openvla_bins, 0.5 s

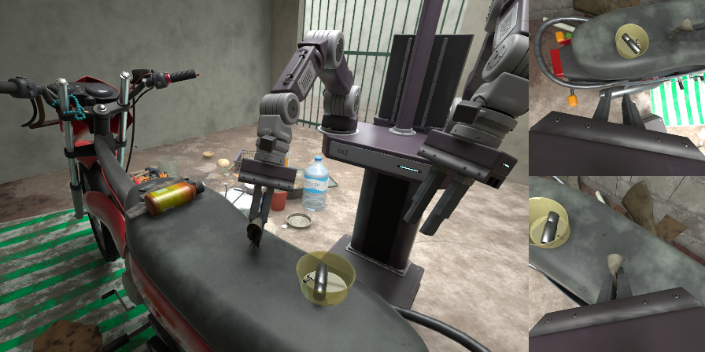R -19 116 560, -20 98 -6, -97 -20 -11, 5. L 260 76 459, -37 88 29, -34 -42 84, 22. Camera 384, 1 -90 -44

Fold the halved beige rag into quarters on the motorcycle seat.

101 124 128 130 114 197 15 128 128 128 128 128 128 52
